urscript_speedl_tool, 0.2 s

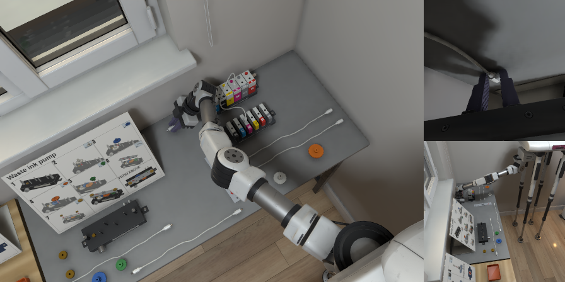R -246 1229 568, -61 76 -21, 32 0 -95, 19. Base. Camera 1245, -7 92 38, 100 8 0

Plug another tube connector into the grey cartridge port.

speedl(in_tool([0.000, -0.001, 0.004, 0.00, 0.00, 0.00]), a=5)
rq_move(255)
set_base([0.000, 0.000, 0.00])
